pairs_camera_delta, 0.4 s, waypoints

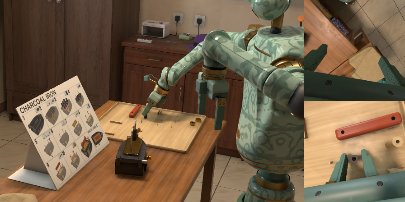R -28 49 2311, -51 75 41, 28 -31 91, 29. L 165 47 1449, -6 94 34, 29 34 -89, 110. Base. Camera 1635, 6 -94 -33

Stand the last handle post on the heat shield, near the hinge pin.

R: position x=+0 y=-6 z=-2 grip=-22 | L: position x=+0 y=+0 z=+0 | base forward=+0 left=+0 turn_left=+0.0
